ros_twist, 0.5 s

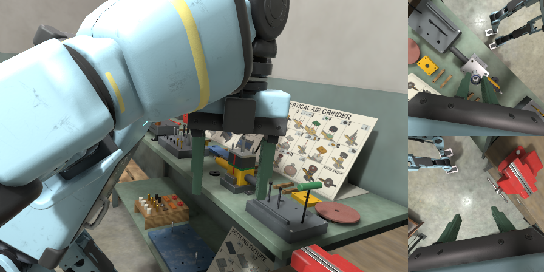R 344 -382 258, -1 -1 -100, 100 0 -1, 68. L 428 228 205, -10 -17 -98, -87 50 0, 24. Base. Camera 314 -738 407, -2 97 -24, 100 3 7

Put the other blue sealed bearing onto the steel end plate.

right_twist: {linear: {x: 0.000, y: 0.000, z: 0.000}, angular: {x: 0.00, y: 0.00, z: 0.00}}
right_gripper: {position: 0.068}
left_twist: {linear: {x: -0.001, y: -0.001, z: -0.014}, angular: {x: -0.02, y: 0.01, z: 0.00}}
left_gripper: {position: 0.001}
cmd_vel: {linear: {x: 0.000, y: 0.000}, angular: {z: 0.000}}
